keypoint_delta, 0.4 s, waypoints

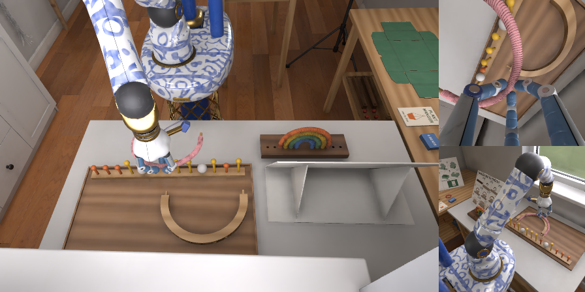R -185 649 413, -1 100 1, -1 1 -100, 14, tips 0 -18 147, 12 6 145, -12 6 145. Base. Camera 836, -4 81 59, 100 4 0

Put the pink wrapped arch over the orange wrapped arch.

R639469619501498422501487451t500514493i496492496m505492497 B500500500
